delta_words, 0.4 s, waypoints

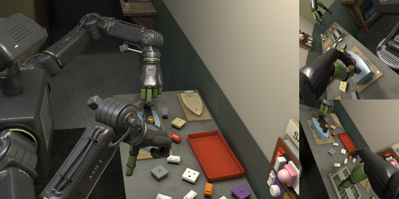R 9 570 592, 0 100 0, 72 0 70, 96, tips 15 -12 123, 23 106 124, 6 106 125, -10 40 66, -21 39 60. L 5 654 986, 0 100 1, 0 -1 100, 15, tips 15 -31 124, 24 -61 126, 6 -62 125, -10 -41 58, -21 -41 53. Base. Camera 782, 1 55 84, 100 -3 0

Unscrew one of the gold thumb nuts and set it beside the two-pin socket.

R right 0 tipaway 0t500500500i500500500m500500500r500500500l500500500 L right 1 tipnear 1 ccw 44 close 14t502483495i498511496m500506498r500500499l500500499 B500500500
